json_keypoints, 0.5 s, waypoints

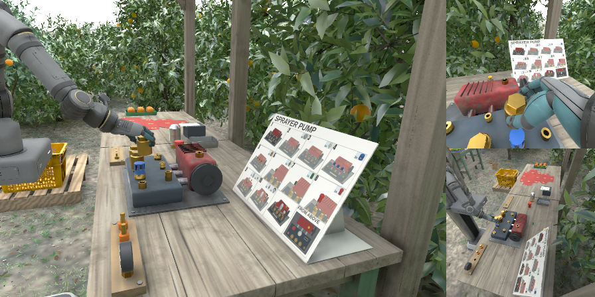R 489 -184 184, 42 58 -70, 81 -58 1, 36, tips 12 14 104, 20 62 105, 5 63 105. Base. Camera 396 -1092 412, 35 90 -27, 93 -36 3
{"arm": {"points": [438.4, -253.3, 268.4, 465.5, -167.7, 183.9, 511.5, -200.5, 184.4], "thumb": [11.5, 13.6, 104.4], "index": [19.6, 62.3, 105.2], "middle": [4.7, 63.1, 105.2]}, "base": [0.0, 0.0, 0.000]}

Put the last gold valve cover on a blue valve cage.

{"arm": {"points": [414.1, -248.4, 250.5, 452.6, -170.2, 165.5, 484.7, -197.2, 165.5], "thumb": [13.9, 41.5, 96.5], "index": [18.8, 48.9, 102.2], "middle": [4.6, 48.7, 101.0]}, "base": [0.0, 0.1, 0.000]}
